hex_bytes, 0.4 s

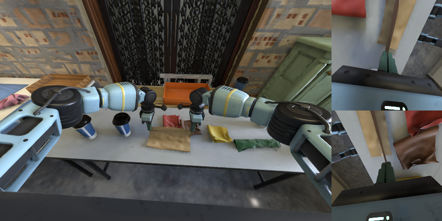R 152 523 372, -3 98 -20, 9 20 97, 2. L -95 529 385, -2 98 -21, -9 -21 -97, 2. Base. Head 3 45. Camera 631, 0 71 71, 100 0 0

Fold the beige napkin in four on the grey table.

7FD7F77DE800800800F548068027DF800800800FF4800800800800800
